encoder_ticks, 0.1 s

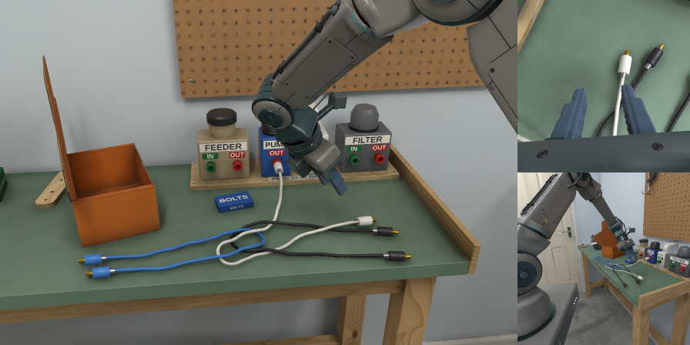R joints -56 38 -3 94 -39 59 120, 476 361 918, 42 -38 -83, -67 -74 0, 36. Torso joints 480. Camera -285 277 1333, 85 26 -46, 28 -96 -1
1412,2477,2019,3119,1604,2716,3412,36,480

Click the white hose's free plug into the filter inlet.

1417,2496,2004,3116,1641,2736,3473,36,480
